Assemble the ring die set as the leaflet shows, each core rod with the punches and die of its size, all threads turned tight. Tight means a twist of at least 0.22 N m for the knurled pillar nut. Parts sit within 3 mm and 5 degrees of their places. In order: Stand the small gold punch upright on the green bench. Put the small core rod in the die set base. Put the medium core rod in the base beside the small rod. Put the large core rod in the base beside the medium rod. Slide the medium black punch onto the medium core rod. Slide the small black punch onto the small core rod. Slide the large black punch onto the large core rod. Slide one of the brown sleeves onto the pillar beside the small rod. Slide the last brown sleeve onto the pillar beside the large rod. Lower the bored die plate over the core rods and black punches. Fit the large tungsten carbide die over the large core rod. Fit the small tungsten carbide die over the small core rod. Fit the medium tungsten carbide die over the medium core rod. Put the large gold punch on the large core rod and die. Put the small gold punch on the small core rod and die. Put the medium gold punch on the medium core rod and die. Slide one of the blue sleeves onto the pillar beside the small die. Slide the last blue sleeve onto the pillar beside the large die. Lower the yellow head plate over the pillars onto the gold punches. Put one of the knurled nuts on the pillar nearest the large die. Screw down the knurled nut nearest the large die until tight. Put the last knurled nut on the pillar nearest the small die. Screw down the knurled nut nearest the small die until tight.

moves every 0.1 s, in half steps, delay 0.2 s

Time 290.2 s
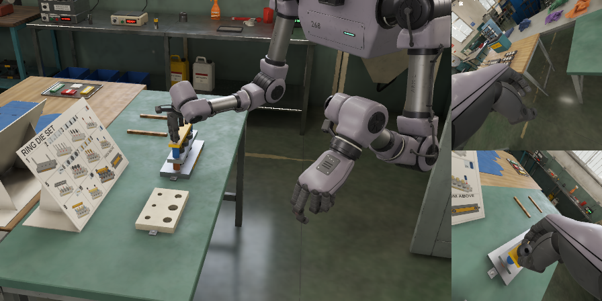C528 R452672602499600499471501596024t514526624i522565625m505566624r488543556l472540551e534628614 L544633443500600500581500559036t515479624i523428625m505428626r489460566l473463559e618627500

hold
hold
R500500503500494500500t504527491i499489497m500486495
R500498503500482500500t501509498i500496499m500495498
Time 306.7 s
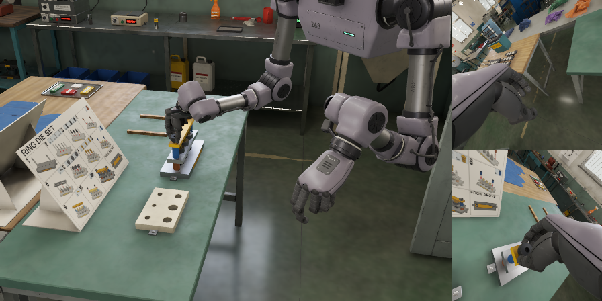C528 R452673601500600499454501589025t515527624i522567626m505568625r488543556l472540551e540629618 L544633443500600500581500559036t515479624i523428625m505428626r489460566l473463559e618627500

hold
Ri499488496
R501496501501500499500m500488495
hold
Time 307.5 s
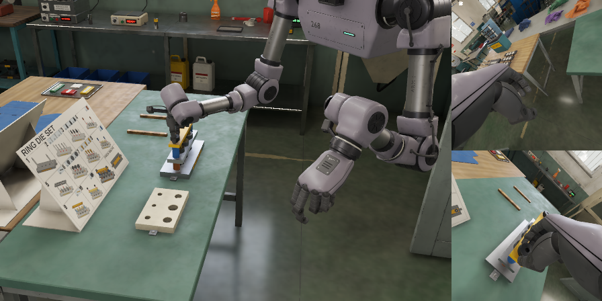C528 R452673602500600500496500600025t515527624i522566626m505568625r488543556l472540551e528627610 L544633443500600500581500559036t515479624i523428625m505428626r489460566l473463559e618627499

R503498500500410500500t499500500i500501500m500501500
R504500501500390500500t499500500i500501500m500501500
R504500501500384500500t499499500i500502500m500503500
R503500500500380500500t500494500i501506500m500506500r500499502l500499502
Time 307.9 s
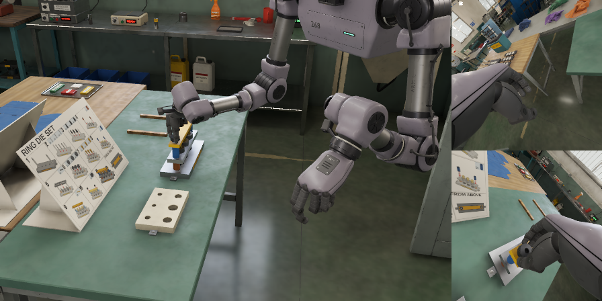C528 R452673602500600500455500589030t515524625i522569626m505569625r488543556l472540551e535628614 L544633443500600500581500559036t515479624i523428625m505428626r489460566l473463559e618627499

R503500500500380500500t500494499m500505500r500499505l500499504
R503500500499382501500t500496500i500503500m500502500r500499505l500499504
R501498501499382501500t500500499r500499505l500499505
R503498500497380500500t500501500m500499500r500499505l500499504
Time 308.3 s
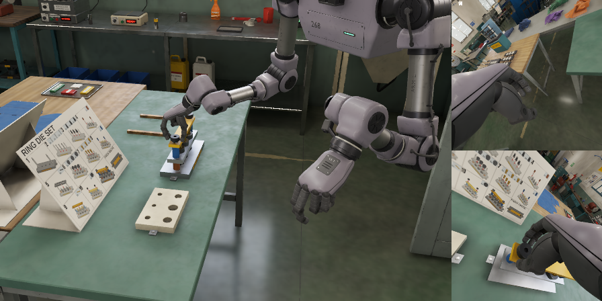C528 R453673602501600501404501527040t515519624i523574626m505575626r488542559l473539554e547626634 L544633443500600500581500559036t515479624i523428625m505428626r489460566l473463559e618627499

R503498500497382500500r500499504l500499504
R503498500497386500500r500499503
R501498501497390500500
R499500501499396499500
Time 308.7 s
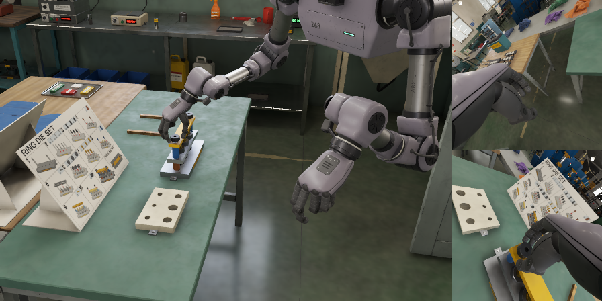C528 R453673602500600501410501456040t515519624i523574626m505574626r489541564l473538558e540613660 L544633443500600500581500559036t515479624i523428625m505428626r489460566l473463559e618627499

R499500501499398499500
R499498501499396499500
R499498501497390497500
R499496499499386496500
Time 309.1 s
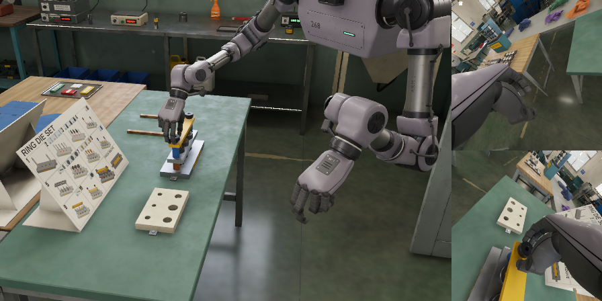C528 R453673603500600502465502406039t515519624i523574626m505574626r489540566l473538560e522599671 L544633443500600500581500559036t515479624i523428625m505428626r489460566l473463559e618627499

R500498497499382496500
R500498497500384497500
R500498497500382497500
R499498496500404497500
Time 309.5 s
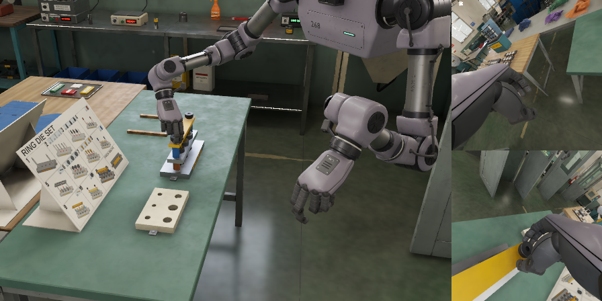C528 R453673603499600500551501414039t515519624i523574626m505574626r489540566l473538560e509604658 L544633443500600500581500559036t515479624i523428625m505428626r489460566l473463559e618627500

R499498496500446497500
hold
R501500501
hold
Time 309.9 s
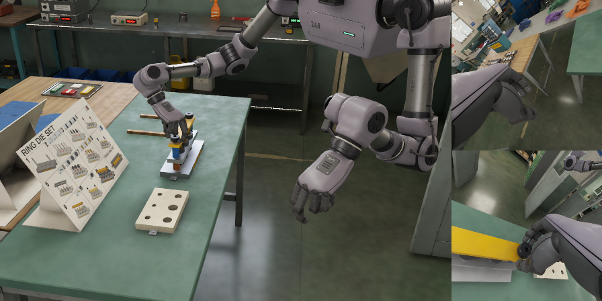C528 R452672602500600499588500452039t515519624i523574626m505574626r489540566l473538560e503612639 L544633443500600500581500559036t515479624i523428625m505428626r489460566l473463559e618627500

R501500499500502500500t500503500i500496500m500496500
R500500500500508500500t500507500i499494500m500493500
R499502501500530500500t500510500i499493500
R500502500501570501500t500504500i499493500m500494500
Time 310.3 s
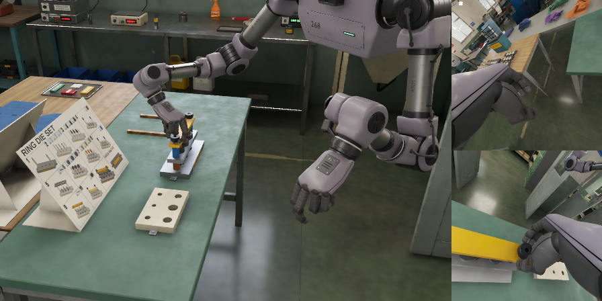C528 R453672602500600500588500452036t515521624i523572626m505572626r489540566l473538560e503612639 L544633443500600500581500559036t515479624i523428625m505428626r489460566l473463559e618627499

R501500501501602501500t501503499i500496499m500497499
R503500503499616501500t502516495i499489496m500491496r500500498l500500498
R501500501496614501500t504529490i499484495m500486494r500500497
R500498500497614503500t504532487i499482494m500482492l500500497
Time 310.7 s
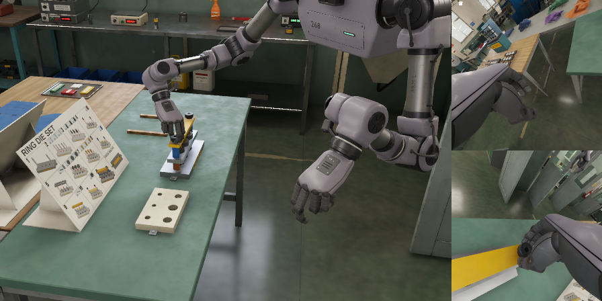C528 R453673602500600502552501414028t514525624i522568626m505568626r489540566l473538560e507607651 L544633443500600500581500559036t515479624i523428625m505428626r489460566l473463559e618627499

R500498500497612503500t504533487i499482494r500500497
R500498500497608503500m500481492r500500497l500500498
R499496499497602503500t504531487l500500498
R499496499497602503500t504530488m500482492r500500497l500500498
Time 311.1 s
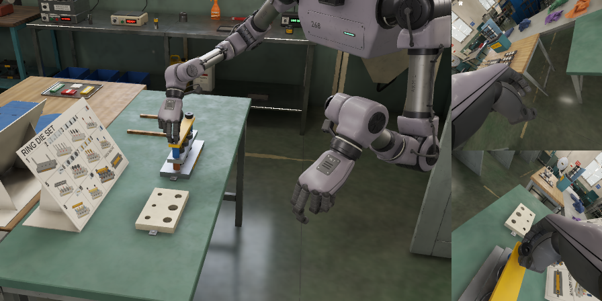C528 R453673602501600501475501403024t515528624i522567625m505568625r489540562l473538556e518598669 L544633443500600500581500559036t515479624i523428625m505428626r489460566l473463559e618627499

R499496499499606504500t504528489i499483495m500483493l500500498
R499496499500608503500t504527490i499484495r500501497l500501498
R497496500500614503500t503526491m500484494l500501498
R497496500501616501500t503525491i499485495l500501498
